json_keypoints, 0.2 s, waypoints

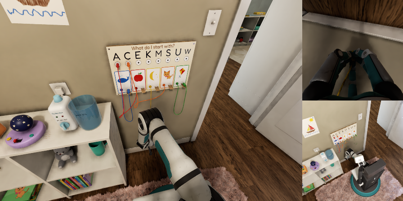R 659 42 246, 52 -33 -79, 72 67 19, 11, tips 0 -11 146, 12 -4 147, 9 12 147, -8 11 147, -11 -4 147. Base. Head -12 40. Camera 24 169 1267, 75 -16 -64, -21 -98 0
{"arm": {"points": [596.5, 81.7, 340.8, 647.5, 31.7, 243.1, 669.5, 52.0, 249.0], "thumb": [0.0, -11.1, 145.9], "index": [12.4, -4.0, 146.7], "middle": [9.3, 11.8, 146.8], "ring": [-8.3, 10.8, 146.8], "little": [-10.7, -3.6, 146.7]}, "base": [0.0, 0.0, 0.000], "head": [-0.208, 0.698]}

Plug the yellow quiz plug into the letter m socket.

{"arm": {"points": [596.6, 81.7, 340.8, 651.3, 35.2, 244.1, 665.7, 48.5, 247.9], "thumb": [0.0, 2.1, 137.4], "index": [-7.8, 2.9, 133.0], "middle": [-4.4, -6.1, 132.6], "ring": [5.1, -7.0, 132.2], "little": [10.5, 3.2, 132.0]}, "base": [-0.1, 0.0, 0.000]}
